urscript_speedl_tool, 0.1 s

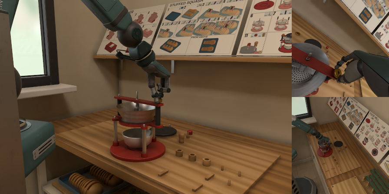R 40 157 820, 0 100 0, 83 0 55, 4, tips 2 34 125, 27 61 126, 6 44 71. Base. Camera 382, 0 18 98, 100 0 0

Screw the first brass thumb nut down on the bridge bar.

speedl(in_tool([0.000, 0.000, 0.000, 0.00, 0.00, 0.00]), a=5)
rq_move(255)
set_thumb([0.016, -0.007, 0.001])
set_index([-0.020, 0.006, 0.004])
set_middle([0.000, 0.000, 0.000])
set_base([0.000, 0.000, 0.00])
